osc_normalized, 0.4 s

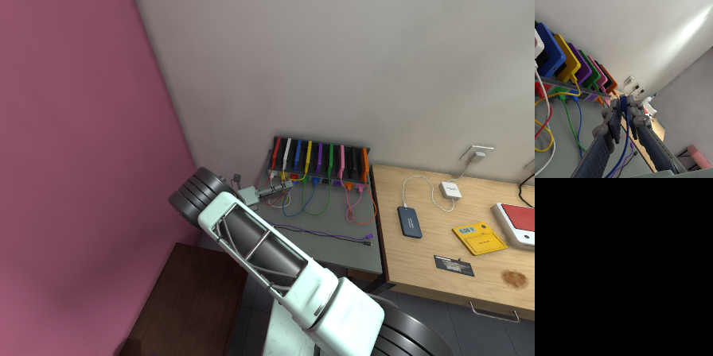R 492 206 169, 58 -81 3, -39 -25 89, 11. Base. Camera -5 154 786, 63 16 -76, 24 -97 0

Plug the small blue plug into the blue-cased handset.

[0.404, 0.058, -0.037, -0.239, 0.242, 0.270, 1.00, 0.000, 0.000, 0.000]
